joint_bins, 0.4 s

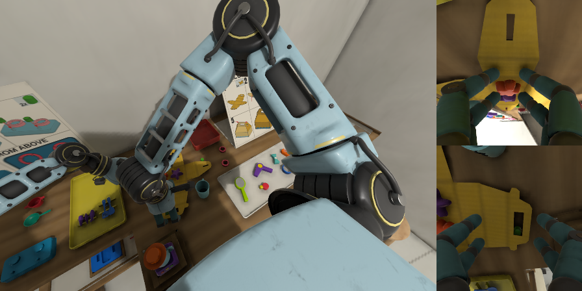R joints 123 10 -125 123 -80 54 122, 331 -26 46, 9 -4 -99, -93 36 -10, 69, tips 18 -43 131, 19 43 131, -19 43 131, -19 -43 131. L joints 86 26 -103 79 -57 59 19, 481 -3 27, -20 -53 -82, 94 -35 0, 24, tips 19 20 131, 19 -20 131, -19 -20 131, -19 20 131. Torso joints 629. Base. Head -38 50. Camera 113 -47 525, 50 -40 -77, -62 -79 0

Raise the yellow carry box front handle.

121 125 122 122 121 124 129 158 128 128 128 128 128 128 128 128 128 128 128 128 128 128 128 128 128 128 128 67 128 128 128 128 128 128 128 128 128 128 128 128 128 128 128 128 128 128
